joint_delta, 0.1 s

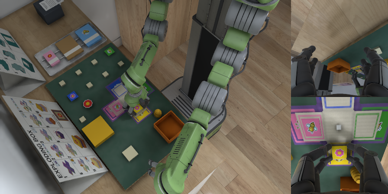R joints -33 3 20 85 52 -138 -94, 425 27 898, 0 0 -100, -100 0 0, 37, tips 18 -26 147, 18 27 146, -18 26 147, -18 -27 147. L joints 22 23 47 21 130 148 -125, 510 332 953, -29 -29 -91, 71 -71 0, 124, tips 18 70 147, 18 -70 147, -18 -70 147, -18 70 147. Torso joints 812. Base. Camera 727 509 2085, -27 -37 -89, -77 64 -3

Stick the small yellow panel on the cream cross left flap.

R500500500501500500500502t500499500i500501500m500501500r500498500 L500500500500500500500499t500499500i500500500m500500500r500500500 B500500500
